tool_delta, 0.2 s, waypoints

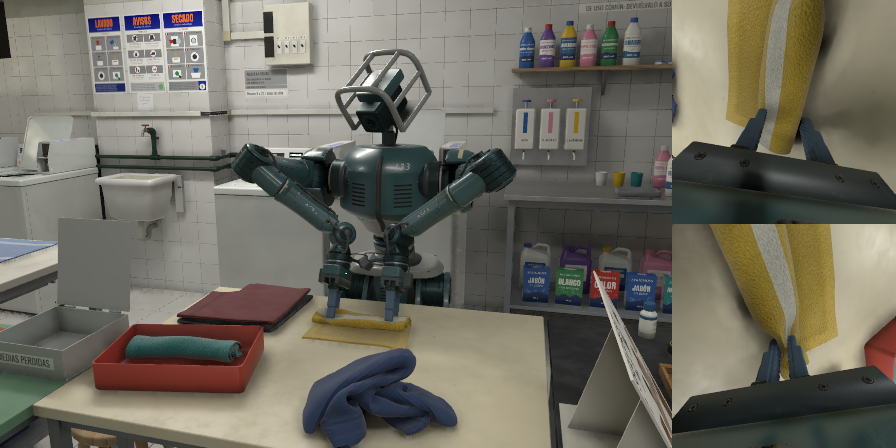R -19 551 1425, -14 90 -41, -29 -43 -85, 12. L 130 549 1390, -12 91 -40, 28 42 86, 48. Base. Camera 1397, 0 22 98, 100 2 0

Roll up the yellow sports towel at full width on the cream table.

R500499501501500500494 L500498506497501500478 B500500500
